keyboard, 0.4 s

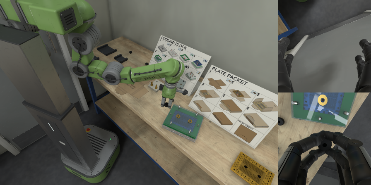R 157 691 589, 0 100 1, -31 0 -95, 0, tips 19 -2 145, 18 5 145, -18 7 146, -18 -5 146. L -848 841 1011, 0 100 0, -93 0 -36, 126, tips 18 74 147, 18 -74 147, -18 -74 147, -18 74 147. Base. Camera 832, 0 71 70, 100 0 0

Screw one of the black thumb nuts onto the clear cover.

R> d6 f7 s56 q3
